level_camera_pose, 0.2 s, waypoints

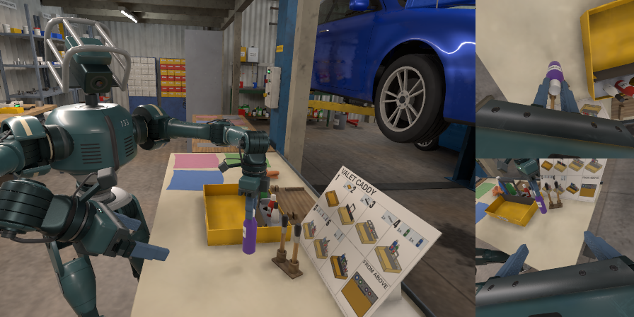R -160 317 465, 62 58 53, 65 0 -76, 110. L 53 404 734, -1 100 -1, 34 1 94, 22. Base. Camera 588, 1 31 95, 100 -4 0
R460579366562558553565500424110 L513601433499600499534501594022 B500500500

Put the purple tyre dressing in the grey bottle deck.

L514595440499600499530501595015
